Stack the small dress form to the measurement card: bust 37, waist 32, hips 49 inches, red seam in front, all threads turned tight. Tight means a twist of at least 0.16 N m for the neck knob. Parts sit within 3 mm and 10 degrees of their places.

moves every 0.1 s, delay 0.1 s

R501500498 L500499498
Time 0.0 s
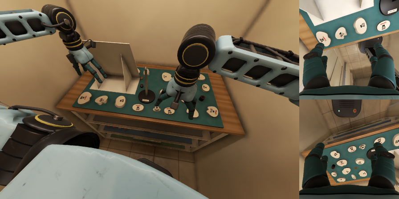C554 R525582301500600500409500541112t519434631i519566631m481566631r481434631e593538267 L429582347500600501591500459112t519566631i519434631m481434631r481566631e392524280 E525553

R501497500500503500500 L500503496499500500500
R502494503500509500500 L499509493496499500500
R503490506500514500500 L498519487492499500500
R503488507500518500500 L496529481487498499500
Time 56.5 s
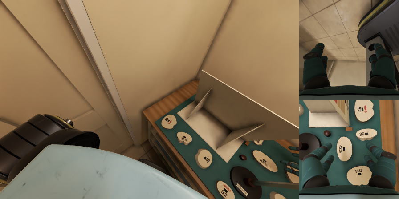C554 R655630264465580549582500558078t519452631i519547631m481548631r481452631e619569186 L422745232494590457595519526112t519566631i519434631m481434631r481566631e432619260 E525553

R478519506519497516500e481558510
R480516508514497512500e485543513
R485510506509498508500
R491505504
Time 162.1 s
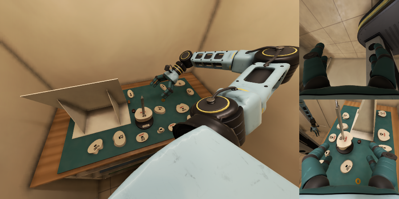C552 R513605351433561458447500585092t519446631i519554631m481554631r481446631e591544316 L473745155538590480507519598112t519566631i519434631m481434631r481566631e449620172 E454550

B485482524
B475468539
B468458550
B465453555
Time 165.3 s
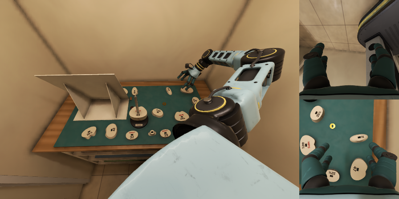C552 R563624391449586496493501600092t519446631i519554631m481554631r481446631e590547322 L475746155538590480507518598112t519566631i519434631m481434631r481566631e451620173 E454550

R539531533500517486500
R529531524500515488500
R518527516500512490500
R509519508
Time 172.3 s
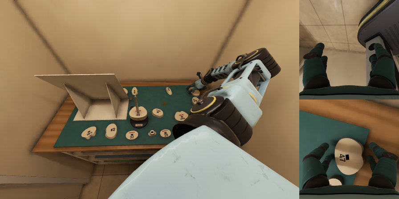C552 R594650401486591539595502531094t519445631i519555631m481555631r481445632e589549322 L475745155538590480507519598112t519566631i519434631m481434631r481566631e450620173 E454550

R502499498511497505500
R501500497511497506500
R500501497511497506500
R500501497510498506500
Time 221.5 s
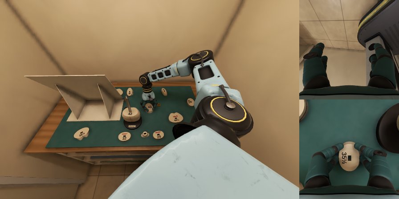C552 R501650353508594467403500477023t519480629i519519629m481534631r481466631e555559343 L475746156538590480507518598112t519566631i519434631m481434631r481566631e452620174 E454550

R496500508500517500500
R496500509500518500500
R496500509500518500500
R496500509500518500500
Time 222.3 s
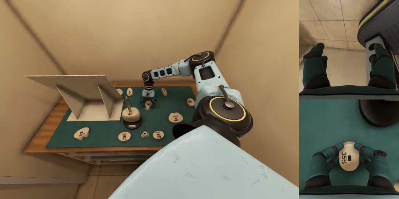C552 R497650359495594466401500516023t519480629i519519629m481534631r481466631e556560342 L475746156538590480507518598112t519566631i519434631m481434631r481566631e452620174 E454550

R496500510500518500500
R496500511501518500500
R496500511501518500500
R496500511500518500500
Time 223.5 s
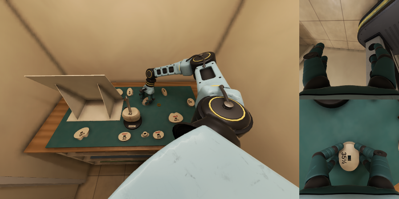C552 R493650369477594474426500567023t519480629i519519629m481533631r481466631e557560342 L475746156538590480507518598112t519566631i519434631m481434631r481566631e452620174 E454550

R496500513500518500500
R496500513501518500500
R496500513501518500500
R497500514500518500500
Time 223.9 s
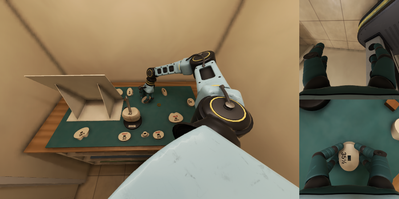C552 R491650374473594479441500581023t519480629i519519629m481533631r481465631e556560342 L475746156538590480507518598112t519566631i519434631m481434631r481566631e451620173 E454550

R497500514500518500500
R497500514500518500500
R497500514500518500500
R497500515500518500500
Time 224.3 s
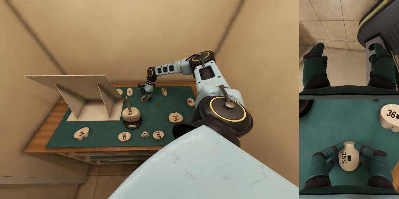C552 R490650378469594485458501591023t519480629i519519629m481533631r481465631e556560342 L475746156538590480507518598112t519566631i519434631m481434631r481566631e451620173 E454550

R497500515500518500500
R497500516500518500500
R497500516501517500500
R497500517501518500500
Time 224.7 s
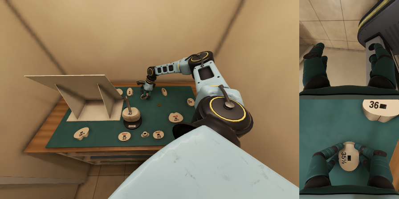C552 R489650384467594492480501598023t519480629i519519629m481533631r481465631e555560343 L475745156538590480507518598112t519566631i519434631m481434631r481566631e451620173 E454550

R497500516500518500500
R497499518500518501500
R497500518500518501500e490498502
R497500519500518500500
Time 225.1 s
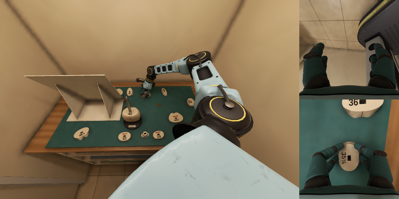C552 R488650390466594498497501600023t519480629i519519629m481533631r481465631e553560343 L475745156538590480507518598112t519566631i519434631m481434631r481566631e451620173 E454550

R497500520501518500500
R497500521501518500500
R496500522501517500500
R497500523500517500500
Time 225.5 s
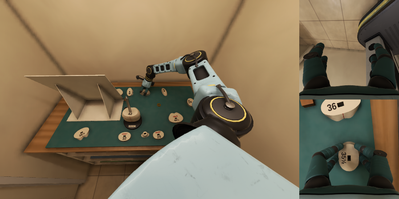C552 R487650396466594505517500599023t519480629i519519629m481533631r481465631e550560344 L475746156539590480507518598112t519566631i519434631m481434631r481566631e452620174 E454550

R496500524500517500500
R497500526500518500500
R496500527500518500500
R497500526501516500500
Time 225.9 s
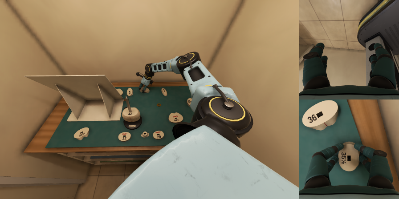C552 R486651404468594511536501593023t519480629i519519629m481533631r481465631e544562344 L475746156538590480507518598112t519566631i519434631m481434631r481566631e452620174 E454550

R497500523501512500500
R498500515501508500500
hold
hold
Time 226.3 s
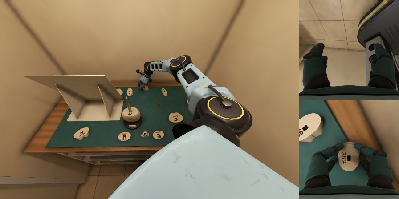C552 R485651411470594516548501588023t519480629i519519629m481533631r481465631e537565344 L475746156539590480507518598112t519566631i519434631m481434631r481566631e452620174 E454550

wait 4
R500499500
R501498500t500494501i500506501m500496499r500506499
Rt500483502i500517502m500505500r500497500
Rt500477502i500524502m500511500r500491500
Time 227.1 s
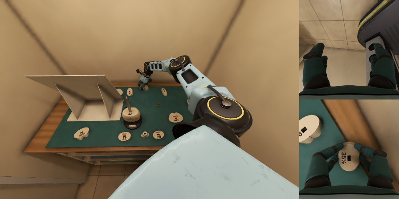C552 R485650412470594516549500587025t519479630i519520629m481533631r481465631e536565344 L475746156538590480507518598112t519566631i519434631m481434631r481566631e452620174 E454550

R501499498501500503500i500520501m500511500r500490500
R501499498502500506500r500493500
R502499498502500509500
R502499498503500511500m500501500
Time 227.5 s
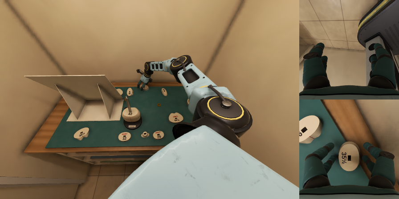C552 R485650412468593517549501587069t519457632i519542631m481543631r481456631e538565343 L475746155538590480507519598112t519566631i519434631m481434631r481566631e452620174 E454550

R502499498503500512500
R503500498504500512500
R503500498504501512500
R503500498504501512500
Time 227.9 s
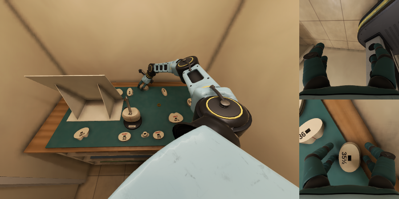C552 R485650412456587520548504587072t519456632i519544631m481544631r481456631e546566343 L475746155538590480507519598112t519566631i519434631m481434631r481566631e452620174 E454550

R502499498503501512500
R503499498503501512500
R503500498503501512500
R503500498504501512500
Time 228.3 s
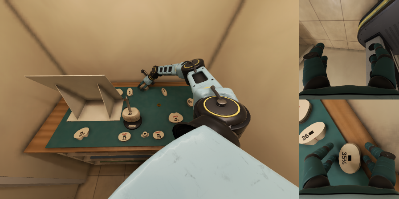C552 R486650412446581523549507587072t519456632i519544631m481544631r481456631e551568342 L475746155538590480507519598112t519566631i519434631m481434631r481566631e452620174 E454550

R503500498504501512500
R503500499504501512500
R503500499504501512500
R503500499504502511500
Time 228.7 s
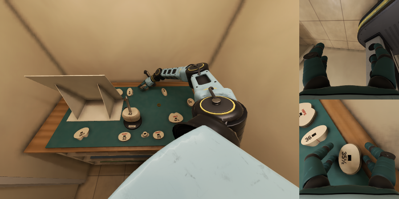C552 R486651411436572527548510587072t519456632i519544631m481544631r481456631e555572340 L475746155538590480507519598112t519566631i519434631m481434631r481566631e452620174 E454550

R503500498503502510500
R503500498503502509500t500505500i500495500m500494500r500505500
Rt500511500i500488500m500488500r500511500e506513495
R501500499m500488500r500511500
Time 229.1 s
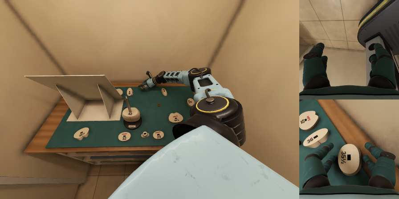C552 R487651411429563530549513586070t519457632i519544631m481543631r481456631e558575338 L475746155538590480507519598112t519566631i519434631m481434631r481566631e452620174 E454550

Rt500511500i500488500m500488500r500511500
Rt500512500i500488500m500501500r500499500
Rt500513500i500488500
Rt500503499i500497499m500498499r500501499
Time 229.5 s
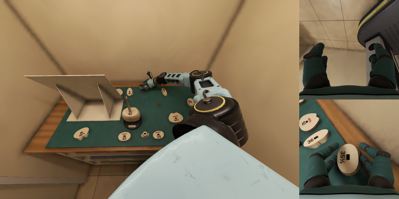C552 R487651412427561532549514586038t519474632i519528631m481537631r481461632e559578337 L475745155538590480507519598112t519566631i519434631m481434631r481566631e451620173 E454550

Rt500500498i500497498m500491499r500508499
Rt500500498i500497498m500489499r500510499
hold
Rt500501500
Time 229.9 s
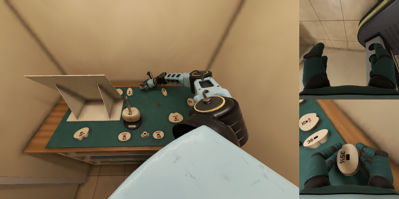C552 R487651411427561532549514586029t519477630i519522630m481536631r481462631e559578337 L475745155538590480507519598112t519566631i519434631m481434631r481566631e451620173 E454550

R500497499
R501495499
R501491499
R501488498e507497499
R500486498
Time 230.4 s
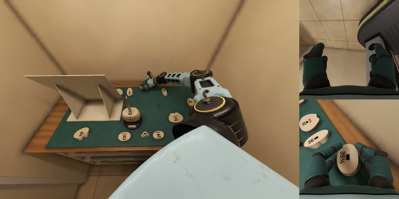C552 R487649412427561532549514586028t519477630i519522629m481536631r481462631e560576337 L475745155538590480507519598112t519566631i519434631m481434631r481566631e451620173 E454550

R500486498
R500489499
hold
hold
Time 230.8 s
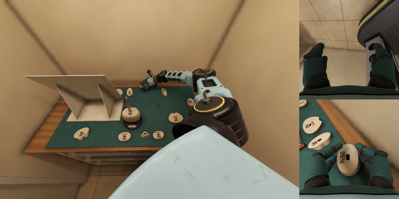C552 R487646411427561532549513586028t519477630i519522629m481536631r481462631e562575337 L475746155538590480507519598112t519566631i519434631m481434631r481566631e452620174 E454550

hold
hold
hold
hold
R500498498
hold
hold
R500498499
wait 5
R500486498500499500500
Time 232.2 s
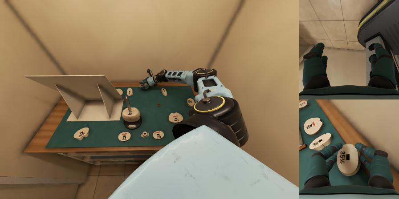C552 R487645411427561532549514586028t519477630i519522629m481536631r481462631e562575337 L475746155538590480507519598112t519566631i519434631m481434631r481566631e452620174 E454550

R500473498500498500500e511490499
R500455496500496500500e518481498
R499445493500495500500e520475498
R499436489500493501500
